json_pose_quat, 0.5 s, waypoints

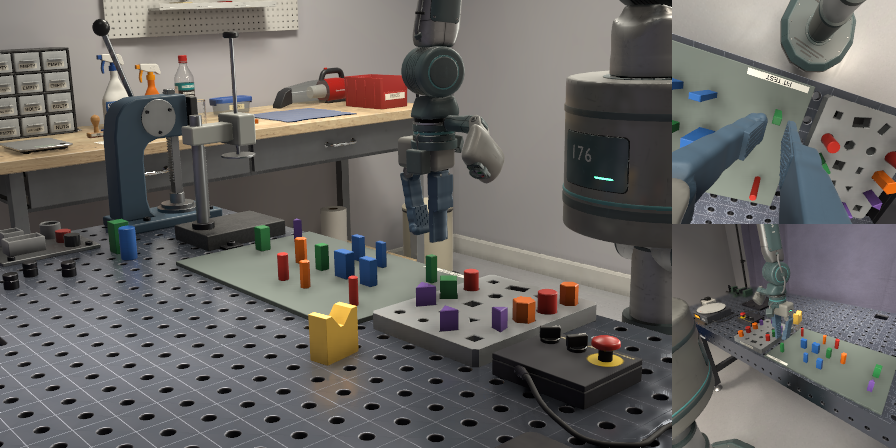R 460 -19 90, -1 1 -100, -23 97 1, 22. Base. Camera 1148 1090 425, -41 -88 -24, -90 43 -4
{"arm": {"position": [0.460, -0.019, 0.090], "rotation": [0.002, 0.118, -0.993, -0.005], "gripper": 0.022}, "base": [0.000, 0.000, 0.000]}

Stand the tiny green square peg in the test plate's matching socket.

{"arm": {"position": [0.461, -0.022, 0.042], "rotation": [0.001, 0.118, -0.993, -0.002]}}
